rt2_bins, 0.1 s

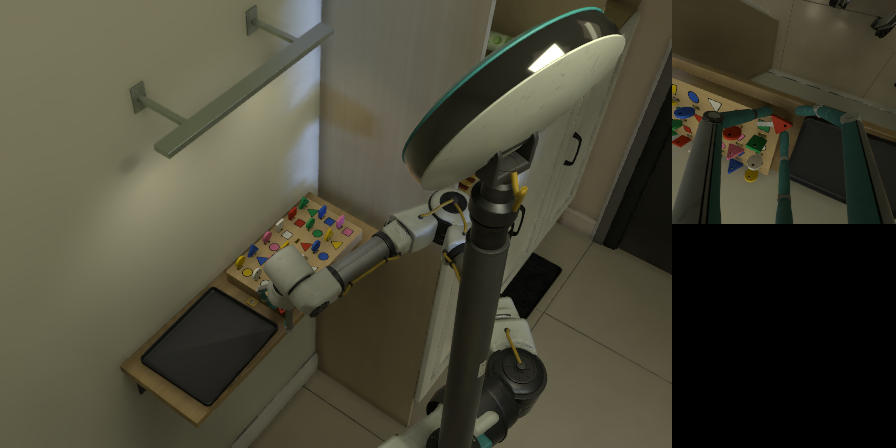R 558 -68 37, 30 -18 -94, 3 98 -18, 41, tips 0 -27 199, 23 13 199, -23 14 200. Base. Camera -318 538 1514, 51 -43 -74, -62 -78 3

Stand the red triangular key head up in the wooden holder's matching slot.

0 128 128 127 122 117 128 195 128 128 128 128 128 128 128 128 128 128 128 128
